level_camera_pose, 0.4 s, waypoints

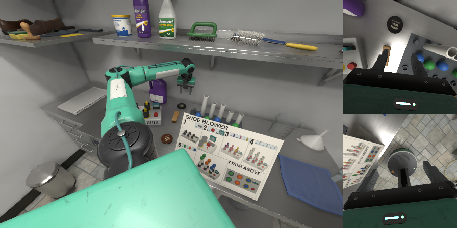R 420 298 66, 0 100 0, 42 0 -91, 110. L 100 434 751, 5 96 29, 98 1 -21, 55. Base. Head 65 40. Camera 656, 0 65 76, 100 0 0
R605575267500600500542500409110 L525609438505596529598501479055 B500500500 E500500

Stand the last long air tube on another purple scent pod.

L563613437508596528596500471055
